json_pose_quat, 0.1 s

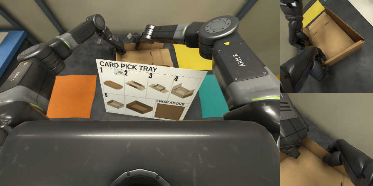R 646 31 36, 6 22 -97, 96 26 12, 0, tips 15 41 124, 21 54 125, 3 51 125, -12 49 120, -27 50 109. L 571 151 33, -3 17 -98, -13 98 18, 8, tips 17 -31 105, 18 -61 104, 6 -47 64, -10 -43 56, -22 -42 51. Base. Head 0 66. Camera 59 0 573, 39 0 -92, 0 -100 0
{"right": {"position": [0.646, 0.031, 0.036], "rotation": [0.041, -0.598, -0.793, -0.105], "gripper": 0.000, "thumb": [0.015, 0.041, 0.124], "index": [0.021, 0.054, 0.125], "middle": [0.003, 0.051, 0.125], "ring": [-0.012, 0.049, 0.120], "little": [-0.027, 0.050, 0.109]}, "left": {"position": [0.571, 0.151, 0.033], "rotation": [0.008, 0.067, -0.994, -0.088], "gripper": 0.008, "thumb": [0.017, -0.031, 0.105], "index": [0.018, -0.061, 0.104], "middle": [0.006, -0.047, 0.064], "ring": [-0.010, -0.043, 0.056], "little": [-0.022, -0.042, 0.051]}, "base": [0.000, 0.000, 0.000], "head": [0.001, 1.152]}

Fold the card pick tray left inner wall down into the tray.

{"right": {"position": [0.647, 0.029, 0.031], "rotation": [0.040, -0.599, -0.793, -0.103], "thumb": [0.012, 0.068, 0.111], "index": [0.020, 0.036, 0.116], "middle": [0.005, 0.046, 0.122], "ring": [-0.011, 0.044, 0.118], "little": [-0.027, 0.050, 0.108]}, "left": {"position": [0.570, 0.156, 0.030], "rotation": [0.014, 0.066, -0.991, -0.119], "gripper": 0.000, "thumb": [0.020, -0.049, 0.097], "index": [0.020, -0.048, 0.100], "middle": [0.006, -0.046, 0.064], "ring": [-0.010, -0.043, 0.055]}}
